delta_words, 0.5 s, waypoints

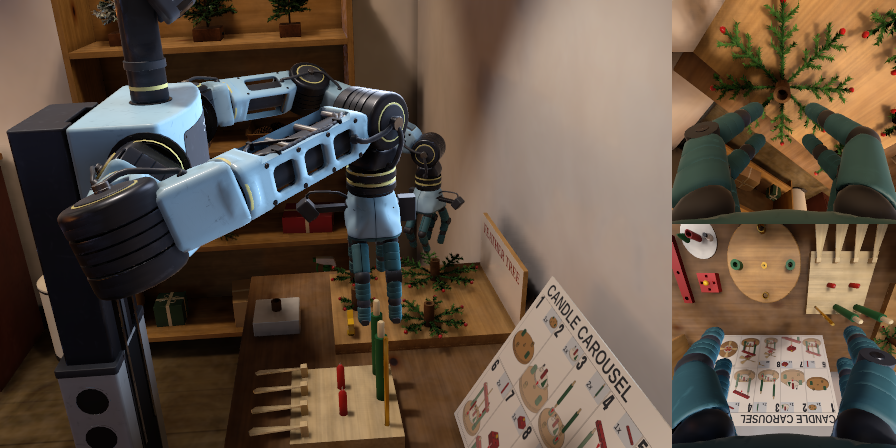R 30 396 713, 0 100 0, -6 0 100, 112, tips 19 -66 131, 19 66 131, -19 66 131, -19 -66 131. L 185 629 1342, 0 100 0, -67 0 -74, 39, tips 19 28 131, 19 -28 131, -19 -28 131, -19 28 131. Base. Camera 752, -2 39 92, 100 5 0

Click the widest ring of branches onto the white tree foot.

R tipaway 0 L right 3 down 46 away 1 close 17t500494499i500508499m500508499r500492499 B500500500
